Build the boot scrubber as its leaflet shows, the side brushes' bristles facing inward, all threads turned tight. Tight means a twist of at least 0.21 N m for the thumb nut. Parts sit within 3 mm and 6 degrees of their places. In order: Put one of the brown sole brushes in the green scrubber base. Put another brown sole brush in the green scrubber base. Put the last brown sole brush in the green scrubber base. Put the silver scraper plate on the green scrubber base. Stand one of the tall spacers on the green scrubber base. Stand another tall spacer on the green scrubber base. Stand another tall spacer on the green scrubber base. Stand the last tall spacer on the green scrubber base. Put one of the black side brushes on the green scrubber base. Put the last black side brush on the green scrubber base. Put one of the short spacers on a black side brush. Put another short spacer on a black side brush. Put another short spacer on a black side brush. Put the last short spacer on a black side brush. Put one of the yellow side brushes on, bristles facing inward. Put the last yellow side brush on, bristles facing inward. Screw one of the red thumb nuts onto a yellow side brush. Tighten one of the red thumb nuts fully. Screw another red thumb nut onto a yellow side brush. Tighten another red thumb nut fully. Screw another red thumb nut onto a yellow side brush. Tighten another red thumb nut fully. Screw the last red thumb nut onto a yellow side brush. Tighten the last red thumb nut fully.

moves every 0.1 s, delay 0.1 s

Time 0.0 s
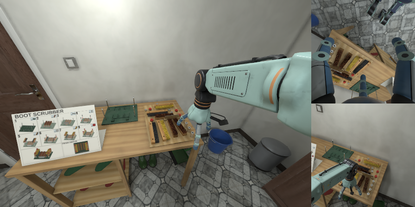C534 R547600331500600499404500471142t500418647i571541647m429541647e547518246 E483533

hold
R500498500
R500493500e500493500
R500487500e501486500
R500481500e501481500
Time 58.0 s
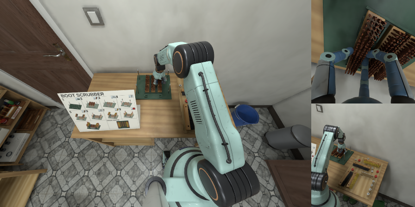C563 R507678389496599511401495511024t500465647i516508643m498507645e530562316 E500562

R499500500
hold
hold
R501501500i501502500m499496498
Rt500505499i505504502m490502501
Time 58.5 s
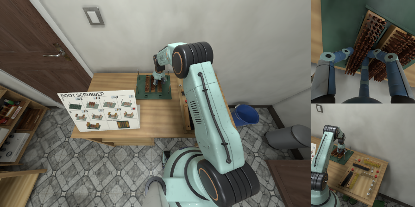C563 R507678389496599511401495511025t500465647i517509644m498507645e530562316 E500562

R502500500t500503499i509506502m480508501
R502500500t500501500i510506502m477510502
R502500500t500501500i508505502m479508501
Ri506504501m486503500
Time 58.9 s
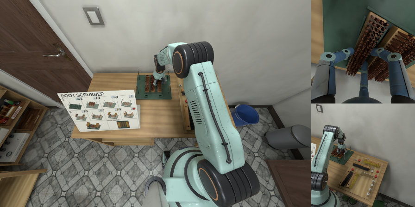C563 R508678389496599511401495511043t500467647i525514646m479516646e531562316 E500562

R501501500i505503501m495499500
R502501500
Ri502502500
Rm501499500
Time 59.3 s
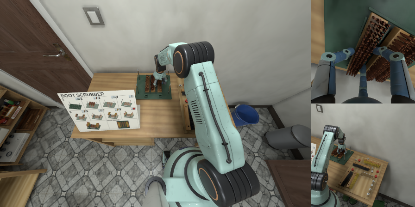C563 R509678389496599511401495511051t500468647i530517647m471517647e531562316 E500562

Ri499500500m501499500
hold
Ri498499500
Rm501498500
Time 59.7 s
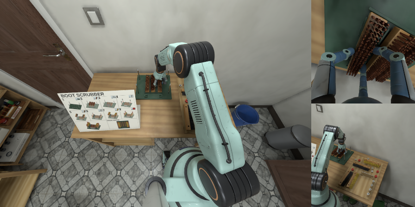C563 R509678389496599511401495511051t500468647i530517647m471517647e531562316 E500562

hold
Ri499500499
R500495500i499500499
R500482500
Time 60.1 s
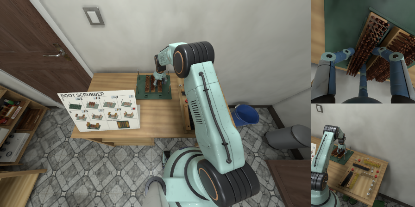C563 R508678389496599511401495511049t500468647i528516646m472517647e531562316 E500562

R500467499
R502455498i500500501
R508452496500503500500t500505500i497498501m505497500
R522457491499509501500m505498500
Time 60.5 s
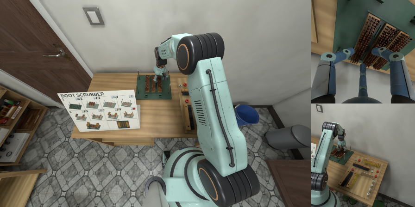C563 R509662389496599512401495511048t500468647i528516647m472515647e532554312 E500562

R535468485498514501500t500505500i495497500m505498500
R542479482497517501500t500505500i495497500m504498500
R541487482497518501500t500503499i495497498m504498498
R536492484498515501500t500502500i498498500m502499500
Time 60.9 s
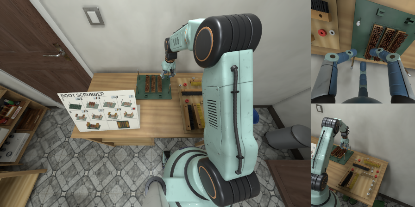C563 R524649382497599510406494533035t500475647i522513647m478512647e540540305 E500562

R528495488498512501500
R521498491498509501500
R520501491499508500500
R530505487498512500500
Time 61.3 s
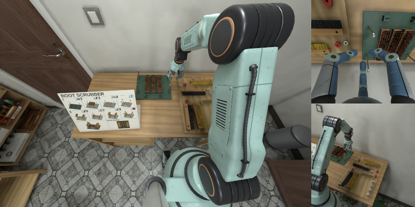C563 R536648376497600509413493549032t500476647i521512647m479512647e546535301 E500562

R540508483498516501500
R544509481498518501500
R545509480498519500500
R544509480498519500500
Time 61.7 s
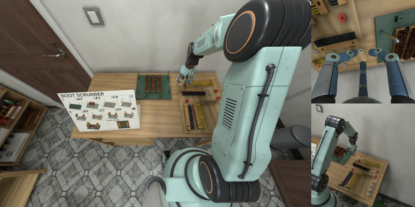C563 R553651369497600507428493569032t500476647i521512647m479512647e553532298 E500562

R546509480498519500500
R546509480498519500500
R545509480498519500500
R545509480498519500500
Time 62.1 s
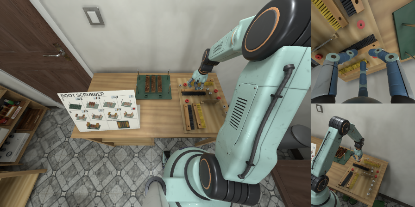C563 R574655360498600505451495587032t500476647i521512647m479512647e562530296 E500562

R545509480497519500500
R545509480498519500500
R546509480498519499500
R545508480498518499500
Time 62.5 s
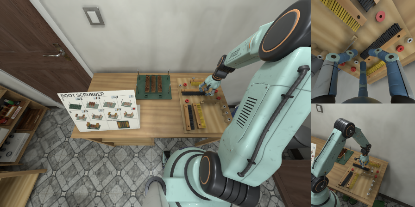C563 R594659350499600502479498598032t500476647i521512647m479512647e572531295 E500562

R538510483498516499500
R525515489499511499500
R512515496500505499500
R504508499
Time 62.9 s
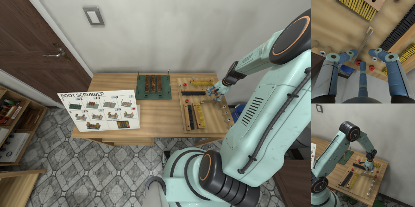C563 R607664344500600500499500600032t500476647i521512647m479512647e580534295 E500562

hold
hold
R499507499
R499515498
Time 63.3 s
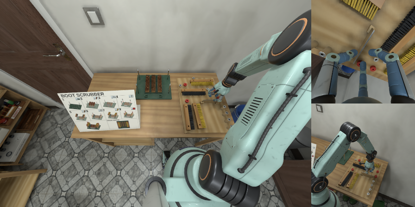C563 R608666344500600500499500600032t500476647i521512647m479512647e581535296 E500562

R499517499
R500515500
R500513500
R500512500
